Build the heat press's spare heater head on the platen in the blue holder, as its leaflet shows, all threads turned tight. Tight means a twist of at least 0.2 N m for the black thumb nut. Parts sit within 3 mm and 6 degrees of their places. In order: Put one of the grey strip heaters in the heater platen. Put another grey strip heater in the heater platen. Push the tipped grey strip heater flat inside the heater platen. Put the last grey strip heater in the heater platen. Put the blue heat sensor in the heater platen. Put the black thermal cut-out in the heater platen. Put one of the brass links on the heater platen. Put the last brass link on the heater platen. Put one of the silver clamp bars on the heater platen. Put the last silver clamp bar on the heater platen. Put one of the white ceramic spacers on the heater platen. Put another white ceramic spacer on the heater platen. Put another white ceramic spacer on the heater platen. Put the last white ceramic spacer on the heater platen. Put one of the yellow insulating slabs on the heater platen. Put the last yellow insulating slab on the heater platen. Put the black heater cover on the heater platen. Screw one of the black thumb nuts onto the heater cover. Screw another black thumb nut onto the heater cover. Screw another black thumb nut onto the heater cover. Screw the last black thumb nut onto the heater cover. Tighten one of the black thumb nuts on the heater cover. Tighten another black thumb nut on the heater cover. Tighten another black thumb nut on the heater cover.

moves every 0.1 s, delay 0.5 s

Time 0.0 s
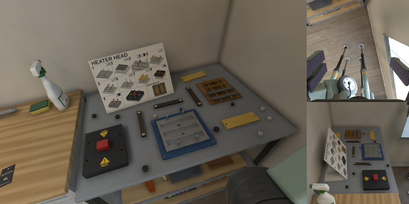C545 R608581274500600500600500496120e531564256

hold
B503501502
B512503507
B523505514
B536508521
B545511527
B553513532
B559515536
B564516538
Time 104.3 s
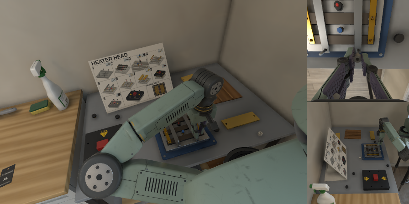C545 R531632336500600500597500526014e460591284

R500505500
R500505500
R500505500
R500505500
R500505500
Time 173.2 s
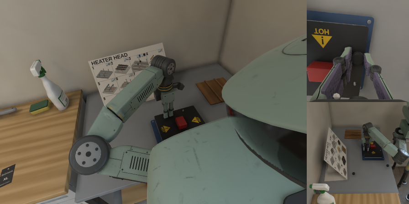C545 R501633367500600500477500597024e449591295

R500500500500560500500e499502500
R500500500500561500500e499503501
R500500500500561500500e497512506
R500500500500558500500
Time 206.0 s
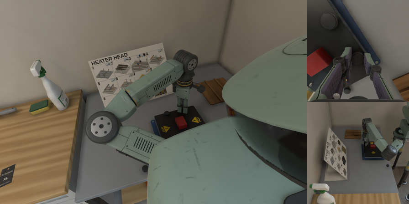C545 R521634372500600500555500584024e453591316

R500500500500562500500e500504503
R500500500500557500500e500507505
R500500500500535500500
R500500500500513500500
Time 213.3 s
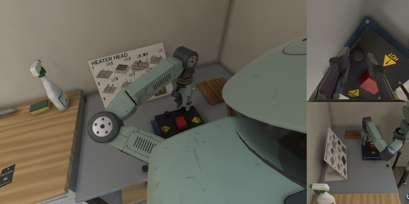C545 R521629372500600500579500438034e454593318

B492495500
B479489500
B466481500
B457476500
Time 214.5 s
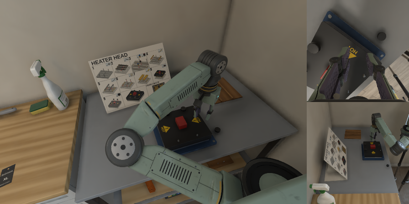C545 R542627351500600500579500438034e474592297

hold
hold
R503497506500494500500
R508496513500486500500
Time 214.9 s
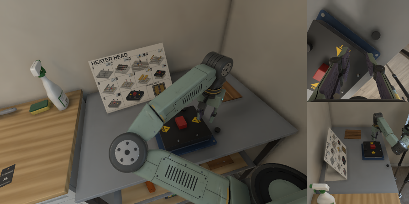C545 R542628351500600500579500438034e475592297

R514504520500475500500
R519515520500467500500
R522521506501461500500
R523522490501460500500e505490502
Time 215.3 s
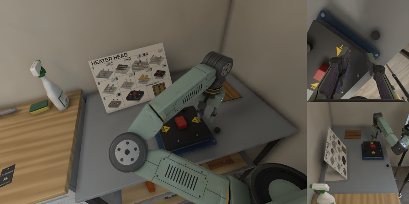C545 R542627351500600500579500439034e475592297

R520521479501466500500e501500501
R517520479500473499500
R511519485500483499500
R506517491500490500500
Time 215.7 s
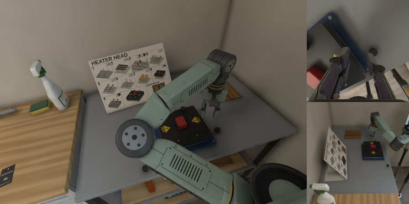C545 R550632358500600500598500482034e480585303

R502510496
hold
R500500500500500499500
hold
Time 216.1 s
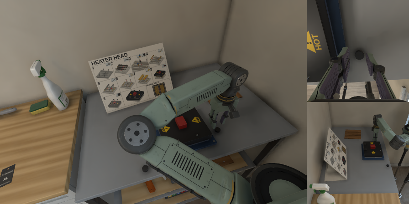C545 R557641350500600500598500522034e480584303

R500501500
R500505500
R500510499
R500512499
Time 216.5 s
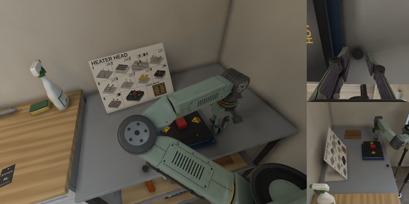C545 R558643349500600500597500526034e480584303

R500511500
R500506500
hold
hold
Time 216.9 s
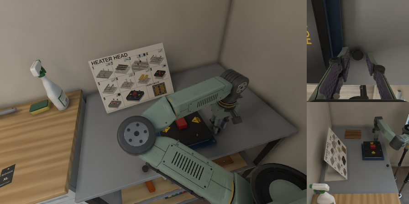C545 R558645349500600500597500526034e480585303

R500500500500500500485
hold
hold
hold
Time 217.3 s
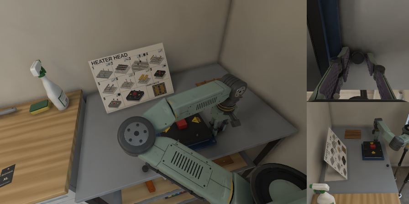C545 R558648348500600500597500526034e480586303

hold
hold
hold
hold
R499485500500495500500e500499499
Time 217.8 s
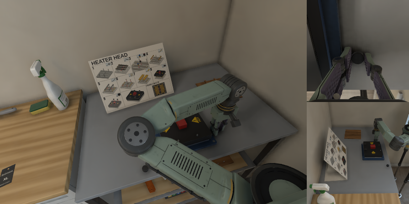C545 R558648348500600500597500526025e479586303

R498470499500488500500e500500499
R495467497500475500500e501490492
R493472496499461500500e500488488
R491480496499453500500e499489486
R491487496500451500500e496499489
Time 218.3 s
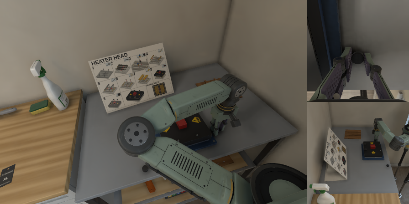C545 R558648348500600500596500526024e479586303

R491493495500450500500e498495487
R491497495500451500500e497498488
R491498495500451500500e497498488
R491498496500452500500e496501489
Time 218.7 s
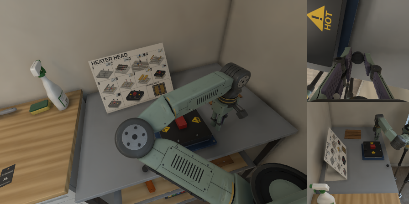C545 R556636348500600500582500558024e479583300

R491498496499450500500e496502490
R491499495499451500500e498498488
R491499495500450500500e498498487
R491498495500451500500e498497486
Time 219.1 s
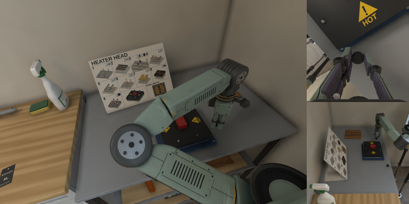C545 R552632345500600501513499599024e478582293

R491498496500451500500e497501489
R491498496500451500500e498500489
R491499495500451501500e498500489
R491498495500450501500e500495486
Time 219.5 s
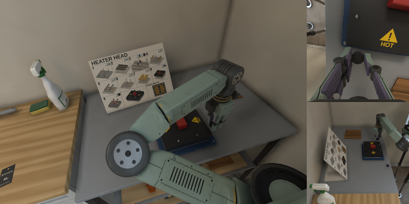C545 R547631344500600500443500582024e476581288

R491498495500450500500e499497486
R491498496500450500500e498500488
R490499496500450500500e499498487
R491499496500451500500e498501489
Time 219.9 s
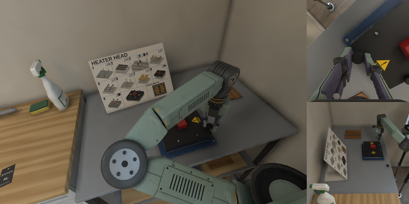C545 R544630342500600500403500524024e475581283

R491498495500450500500e499499487
R491499495500451500500e500500488
R491499495499451500500e499501489
R491499495500450500500e500498487
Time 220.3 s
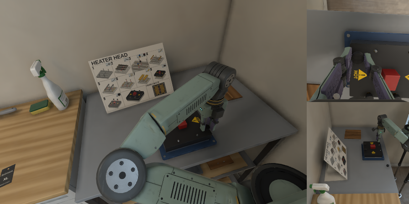C545 R540630340500600500412500453024e475580277

R491500496500452500500e505489482
R492501496500454500500e503494485
R493504497500463500500e501499490
R495505498500474500500e498504495
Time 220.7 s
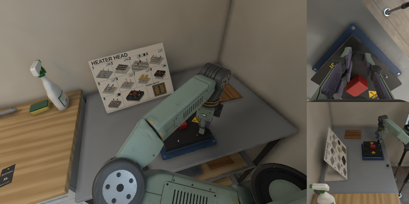C545 R536629338500600500457500410024e475580273

R498504498500486500500e498504499
hold
R500500500
hold
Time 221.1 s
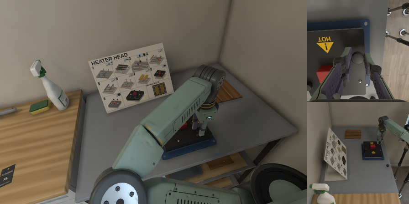C545 R532629336500600500533500406024e475578266

hold
hold
R500501500
R499503500
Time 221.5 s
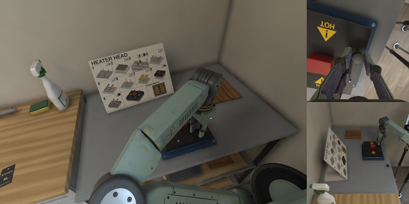C545 R531631336500600500549500413024e475580266

R499504500
R500504500
R500504500
R500503500
R500502500
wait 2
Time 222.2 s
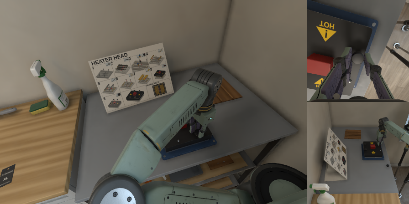C545 R531632336500600500549500413024e474580266

R500502500500524500500
R500502500500549500500e487532516
R500502500500559500500
R500502500500560500500e494520511
R500502500500561500500e499504501
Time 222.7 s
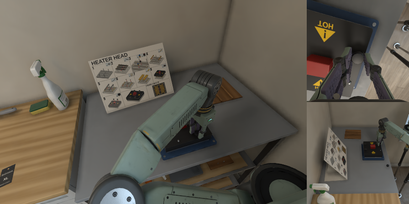C545 R531633336500600500549500413024e474580266

R500502500500561500500e500500499
R500502500500562500500e500500499
R501502499500562500500e499503501
R501502499500561500500e500502501
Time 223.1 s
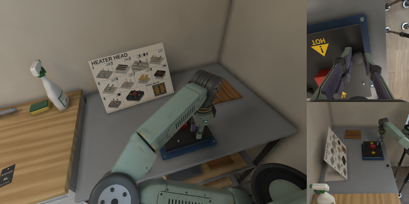C545 R531633336500600500485500401024e470591272

R500502499499561500500e501498499
R500502499499561500500e500500499
R500502499500560500500e500501500
R500502499500561500500e500502501
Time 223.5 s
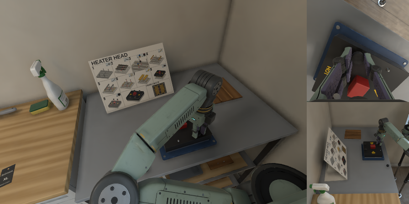C545 R531633336500600500420500440024e470591271

R500502499500561500500e500501500
R500502499500562500500e501499499
R500502499500562501500e500501501
R500502499500561501500e500502501
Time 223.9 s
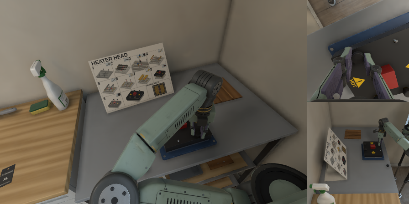C545 R531633336500600500406500534024e470591271

R500502500500561500500e500500499
R500502500500561500500e500499499
R500502500500561500500e500499499
R500502500500561500500e500503502
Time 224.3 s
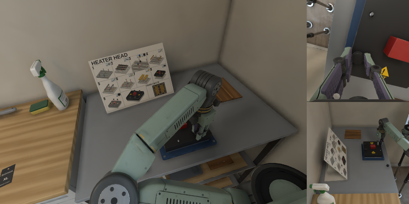C545 R531633336500600501468500595024e470591272

R500502500500560500500e500502501
R500502500500560500500e500500500
R500502500500560500500e500499500
R500502500500561500500e498508505
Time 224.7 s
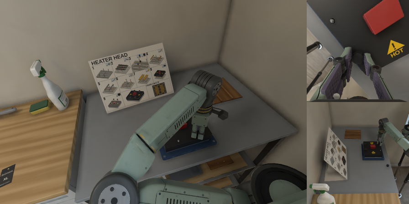C545 R531633336500600500543499590024e470591271

R500502501500552500510
R500502501500512500506e500502502
R500501500500467500500
R500499499500445500500e511465480
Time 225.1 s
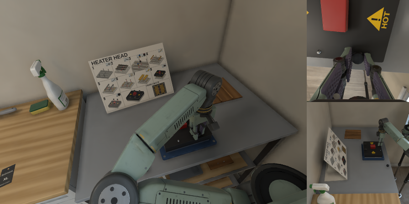C545 R531633336500600500597500524024e470591272

R500499500500440500500
R500500500500438500500e509477488
R500500500500440500500e502496497
R500500500500440500500e498504501
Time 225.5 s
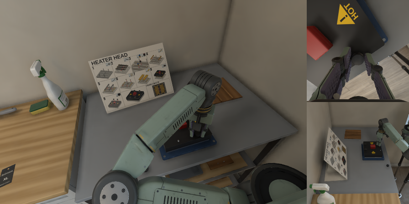C545 R531634336500600500596500473030e470591272

R500500500500440500500e500500499
R500500500500439500500e501497498
R500500500500440500500e501499499
R500500500500439500500e499502501
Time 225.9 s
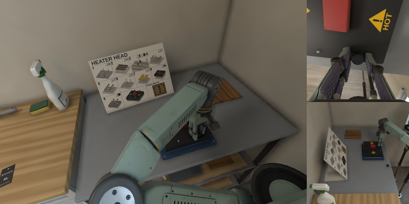C545 R531633336500600500582500558030e474581267

R500500500500440500500e498504502
R500500500500439500500e500500500
R500500500500440500500e501498499
R500500500500439501500e501498500
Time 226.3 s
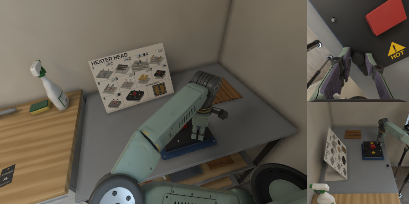C545 R531633336500600500507500600030e474581266

R500500500500440500500e500501501
R500500500500439500500e499502501
R500500500500440500500e500500500
R500500500500438500500e501499500
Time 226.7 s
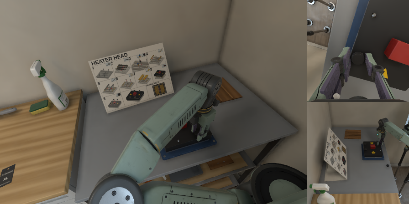C545 R531634336500600500435500576030e474582266

R500500500500438500500e500500500
R500500500500438500500e500501501
R500500500500439500500e500501501
R500500500500440500500e501499500
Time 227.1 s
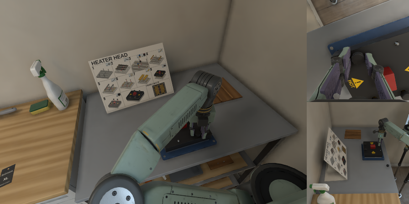C545 R531633336500600500400500497030e474581266

R500500500500440500489e505490496
R500500500500439500500e505490496
R500500500500446500500e502496499
R500500500500489500500
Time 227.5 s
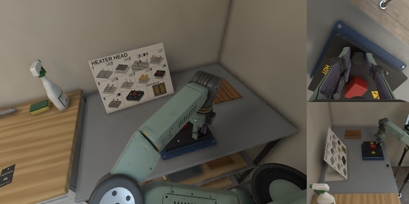C545 R531634336500600500451500413030e474581266

R500500500500534500500e488528514
R500500500500557500500
R500500500500560500500e491527515
R500500500500560500500e495516509
